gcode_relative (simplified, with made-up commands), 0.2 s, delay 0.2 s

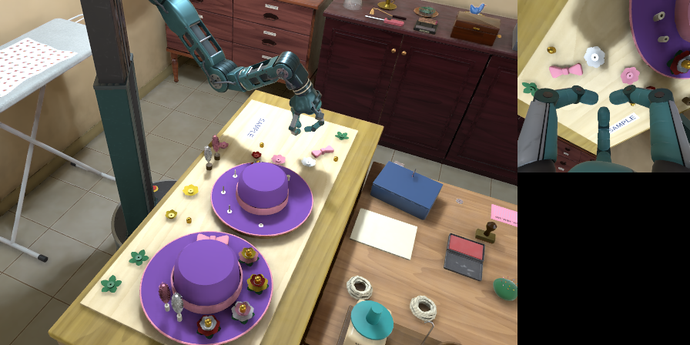R 514 -327 125, -1 0 -100, -98 22 1, 19, tips 0 -18 136, 16 9 136, -15 9 136. Base. Camera 211 -1465 1001, 11 73 -68, 99 -10 5

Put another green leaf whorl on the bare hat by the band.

G91 G1 X40.0 Y23.5 Z7.6 A0.1 B-0.1 C4.0 S18.9
